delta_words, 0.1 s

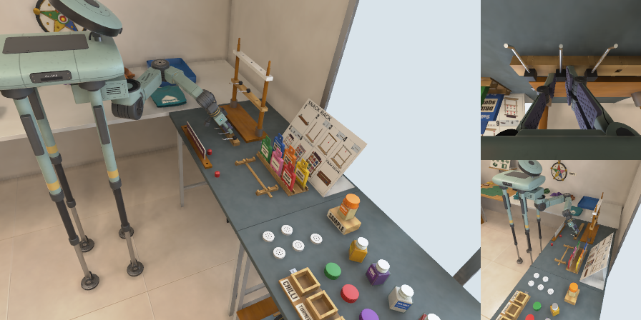R 23 922 1412, 52 82 25, -43 0 90, 17. Base. Camera 1772, 6 62 78, 100 -9 0

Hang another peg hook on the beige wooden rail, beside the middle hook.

R up 17 close 17 B500500500
